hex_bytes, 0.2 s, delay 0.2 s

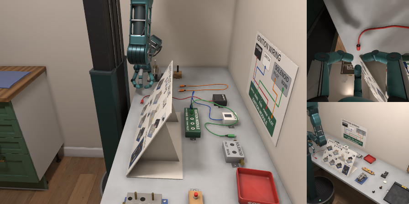R -74 575 1143, -5 82 -57, 83 -29 -48, 25, tips 0 -21 136, 18 11 137, -18 10 136. Base. Camera 1490, -1 50 87, 100 3 0

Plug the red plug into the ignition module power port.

80780C8A4800800800D38800800800800800800800800800800800800
